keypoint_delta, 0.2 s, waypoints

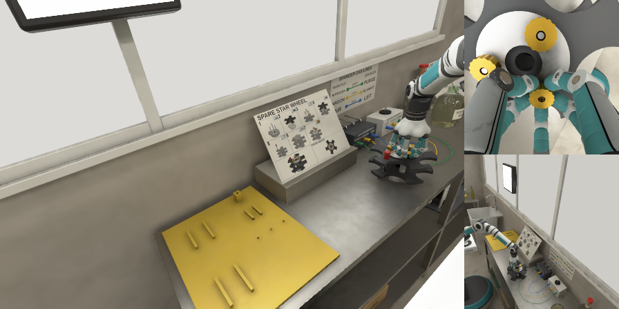R 608 539 790, 0 100 0, -16 0 -99, 23, tips 0 -19 146, 19 -6 146, 12 16 146, -12 15 145, -18 -6 145. Base. Camera 1489, -8 48 87, 99 16 0

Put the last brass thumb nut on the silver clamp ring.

R500501499498501486504500515t500503499i496501498m498497498r502498498l504501499 B500500500
